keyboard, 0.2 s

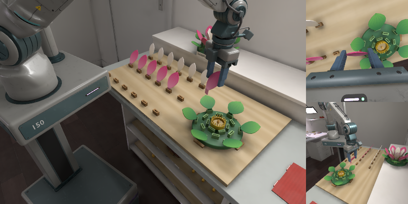R 208 385 594, -2 100 -1, 40 -1 -92, 52. Base. Camera 549, -1 63 77, 100 2 0

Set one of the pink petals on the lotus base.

> d30 f1 s34 e5 x2
